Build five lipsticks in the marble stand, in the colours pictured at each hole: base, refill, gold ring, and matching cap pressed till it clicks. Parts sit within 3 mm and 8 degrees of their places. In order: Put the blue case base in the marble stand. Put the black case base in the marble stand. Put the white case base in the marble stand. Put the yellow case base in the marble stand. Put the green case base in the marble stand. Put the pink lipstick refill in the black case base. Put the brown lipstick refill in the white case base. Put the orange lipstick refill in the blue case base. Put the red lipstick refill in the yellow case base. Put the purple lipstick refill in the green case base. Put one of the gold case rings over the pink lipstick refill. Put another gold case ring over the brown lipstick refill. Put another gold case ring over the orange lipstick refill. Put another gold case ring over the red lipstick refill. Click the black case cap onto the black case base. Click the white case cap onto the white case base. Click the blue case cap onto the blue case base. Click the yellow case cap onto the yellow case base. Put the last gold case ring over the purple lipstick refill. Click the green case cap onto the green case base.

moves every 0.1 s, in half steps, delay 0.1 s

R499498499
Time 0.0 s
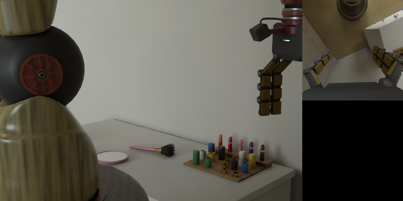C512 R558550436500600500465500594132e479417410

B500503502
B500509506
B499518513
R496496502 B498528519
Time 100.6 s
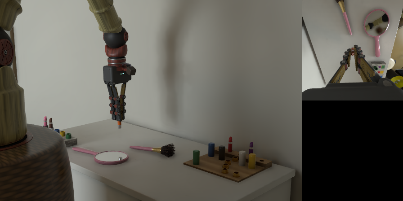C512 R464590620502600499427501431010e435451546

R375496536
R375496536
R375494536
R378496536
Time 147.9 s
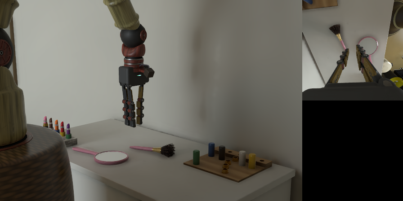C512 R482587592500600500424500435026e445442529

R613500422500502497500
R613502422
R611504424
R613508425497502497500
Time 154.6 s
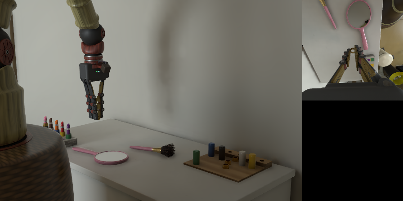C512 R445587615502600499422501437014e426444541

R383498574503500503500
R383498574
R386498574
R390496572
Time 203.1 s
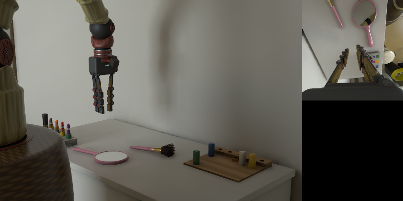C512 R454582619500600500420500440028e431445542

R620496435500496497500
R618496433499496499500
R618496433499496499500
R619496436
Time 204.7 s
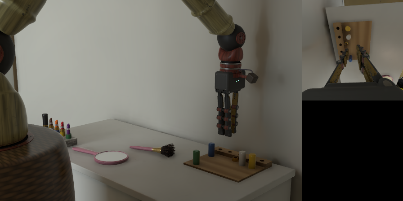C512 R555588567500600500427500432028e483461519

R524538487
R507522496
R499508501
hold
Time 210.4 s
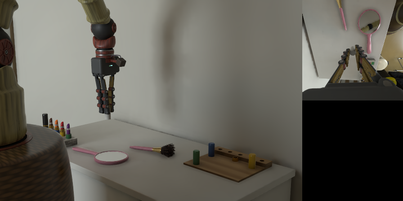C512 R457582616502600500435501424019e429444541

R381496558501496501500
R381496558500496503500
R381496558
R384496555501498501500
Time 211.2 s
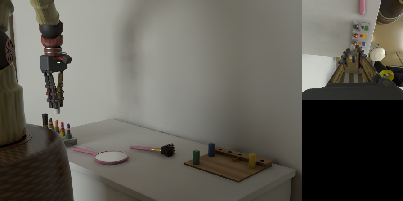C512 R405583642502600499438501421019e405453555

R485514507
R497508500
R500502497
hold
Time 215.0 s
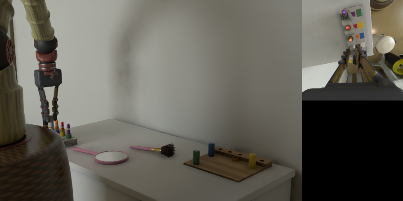C512 R400597645501600499417500444019e403463561

R500494497
hold
R500496497
hold
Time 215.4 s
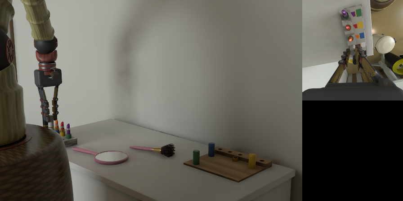C512 R400596645501600499417500444019e403462561

hold
R500496494500500500510
R500496497500500500509
R500496497
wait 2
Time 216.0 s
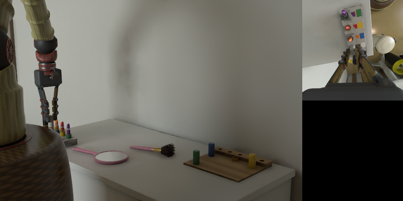C512 R400597644501600499417500444019e403462561

hold
hold
hold
R500494497
R500484497
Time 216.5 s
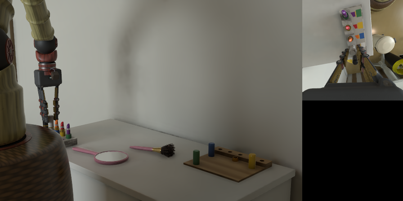C512 R400596644501600499417500444028e403462561

R501468496
R503444494
R511428491
R532438484
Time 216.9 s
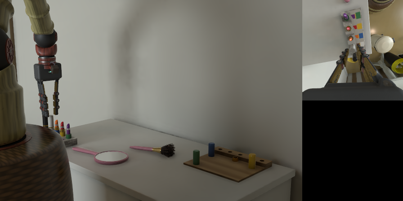C512 R400591644501600499417500444028e403459559

R559464473500498500500
R590486461
R612494452500498500500
R622496444500496500500
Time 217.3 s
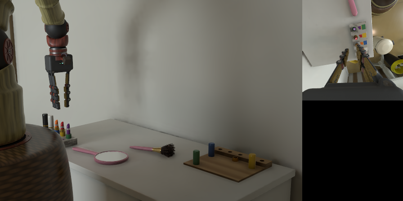C512 R415582638501600500418500443028e409451553

R624494444499496499500
R626496443499496499500
R627496444500496497500
R627496444500496497500
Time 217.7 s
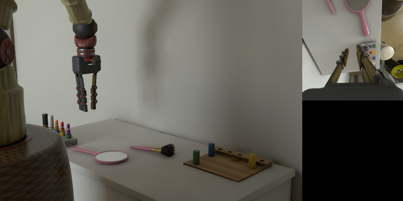C512 R439582628500600500419500441028e422447547

R626496443499494499500
R626498443499494499500
R627496444500496497500
R629496443500496497500
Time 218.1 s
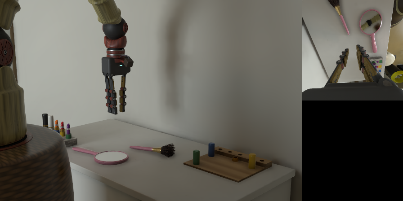C512 R469582615500600500422500437028e435446541

R627496444500494497500
R627500444499494499500
R627502444499496499500
R626504443500496497500
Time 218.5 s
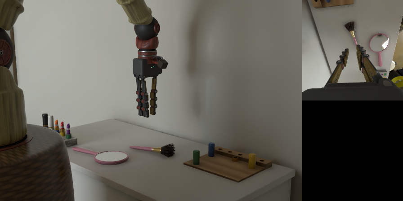C512 R496583604500600499424500435028e448447536

R627506444500496497500
R626512443500496497500
R624520444
R617530449501498499500
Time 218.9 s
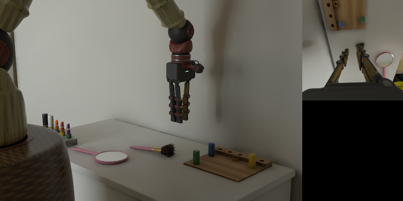C512 R523585592500600500426500432028e462452532

R605540456501498499500
R576546467500498497500
R546546478
R520532491
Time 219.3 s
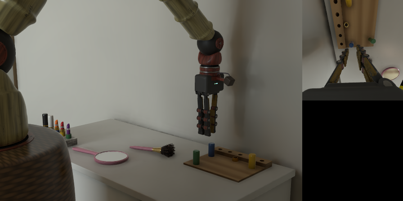C512 R542593585500600500427500432028e476462529

R506518497
R500506500
hold
hold
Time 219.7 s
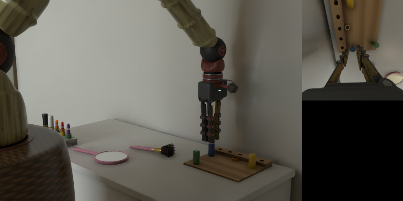C512 R545599584501600500427501432028e478466530

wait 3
R497496497
hold
R499496499
hold
hold
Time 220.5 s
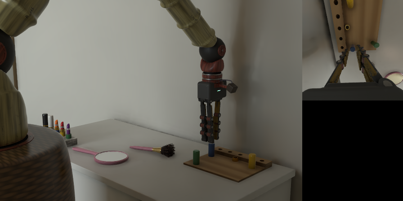C512 R544599584501600500427501432028e478466530

R500504497
R500514497
R498526496
R499532499
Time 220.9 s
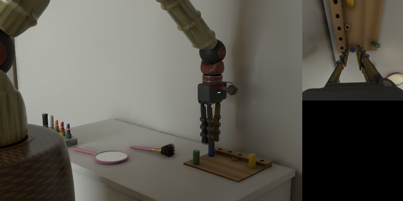C512 R544600584501600500427501432028e479467530

R499526499
R499514499
R498504496
hold
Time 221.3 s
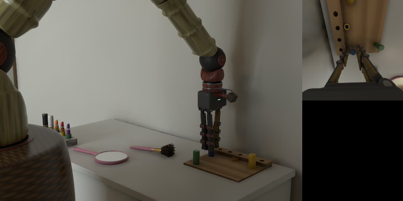C512 R544606584501600500427501431028e480470531

hold
hold
R499496499500500500472
hold
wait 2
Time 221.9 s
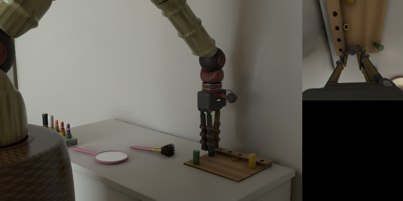C512 R544606584501600500427501432028e480471532

hold
hold
hold
hold
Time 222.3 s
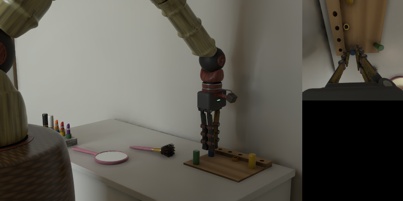C512 R544606584501600500427501432019e480471532

R500490497
R499476499
R494452500
R485422505
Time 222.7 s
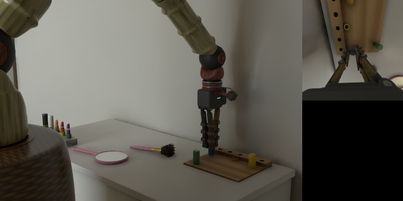C512 R544605584501600500427501432019e480469531

R466408512
R443408520
R416430531499502501500
R394454542499504501500
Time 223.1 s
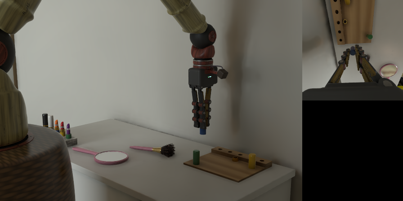C512 R535586587502600500427502432019e472457529

R378480547500504503500
R374492549501504501500
R373496547501504501500
R371496549500504503500
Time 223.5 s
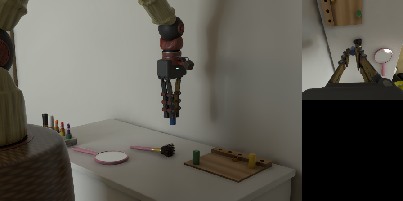C512 R513582596502600500425501434019e458449532

R371496549500506503500
R373496547500506503500
R373498547501506501500
R373496547501506501500
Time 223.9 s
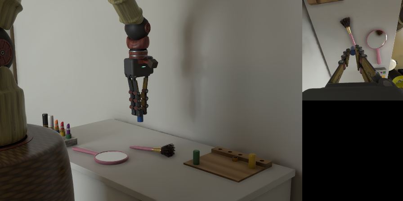C512 R483582608502600499422501437019e444445537

R371498549
R371496549500504503500
R371496549500506503500
R373496550503506503500
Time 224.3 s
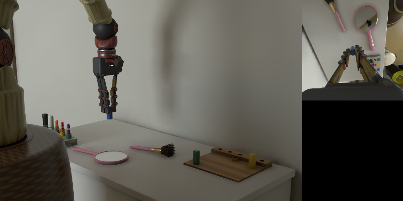C512 R459582617502600499421501439019e431445542

R374498549503504503500
R373498547501504501500
R375496547501504501500
R378496547
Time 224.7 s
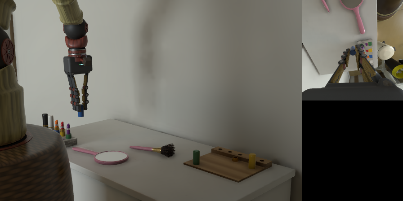C512 R428582629502600499418501443019e418446547

R395502538500502503500
R420508529
R452514515
R480514506
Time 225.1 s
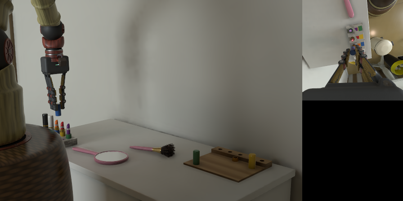C512 R408584637502600499417501444019e407450552

R496508502
R500502497
hold
hold
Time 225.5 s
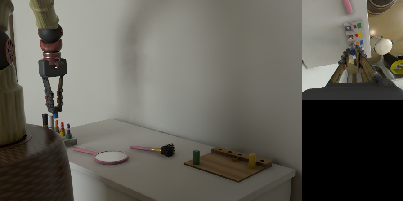C512 R407586637501600499417500444019e406452554

hold
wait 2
R503496497
hold
hold
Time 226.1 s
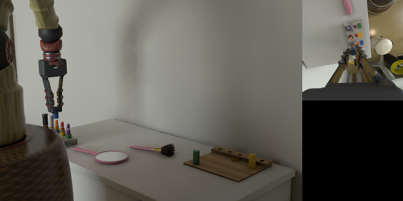C512 R407586637501600499417501444019e406452554

hold
R500500497
R500506497
R500516497
R500522497
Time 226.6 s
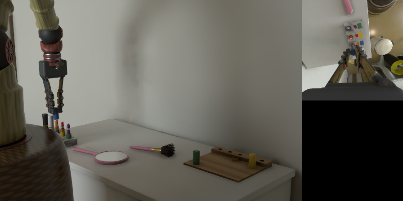C512 R407588637501600499417500444019e406453554

R500524497
R500520497
R500516497503496500500
R500510497503490500500
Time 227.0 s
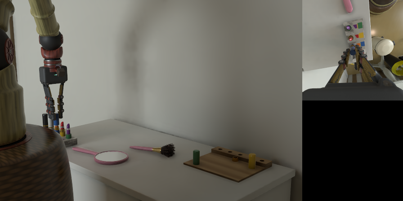C512 R407593637501600499418500443019e406456556

R498506496500478500500
R498504496500468500500
R500504497500464500500
R501508496500466500500
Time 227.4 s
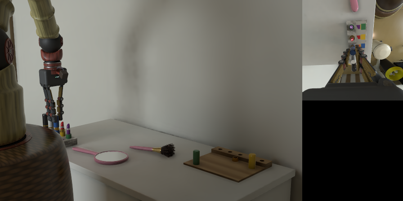C512 R407595637501600500427501432019e406457557

R501516496500478500500
R500524494
R498530493
R498536490
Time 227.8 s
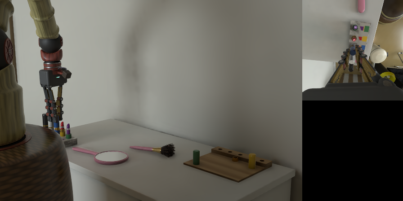C512 R407595637501600500439501421019e406458557

R500536489
R503534489
R503522489
R503512491
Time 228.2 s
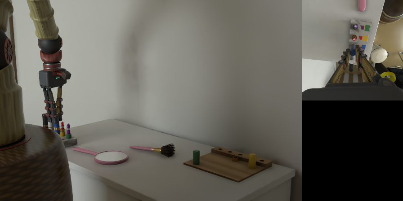C512 R407596638501600501439502421019e406458558

R503508491
hold
hold
R501500490
